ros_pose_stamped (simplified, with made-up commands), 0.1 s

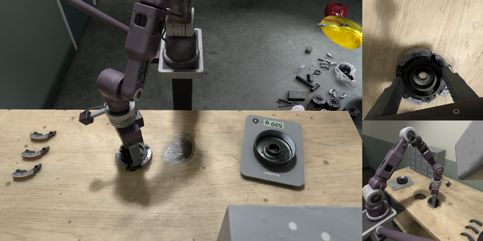R 461 -132 35, 0 0 -100, -87 -50 0, 66. Camera 871 22 678, -63 -2 -78, -2 100 -1
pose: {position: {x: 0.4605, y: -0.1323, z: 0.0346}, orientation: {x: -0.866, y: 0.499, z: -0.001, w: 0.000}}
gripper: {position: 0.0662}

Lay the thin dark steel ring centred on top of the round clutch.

pose: {position: {x: 0.4606, y: -0.1321, z: 0.0349}, orientation: {x: -0.866, y: 0.499, z: -0.002, w: 0.001}}
gripper: {position: 0.0812}
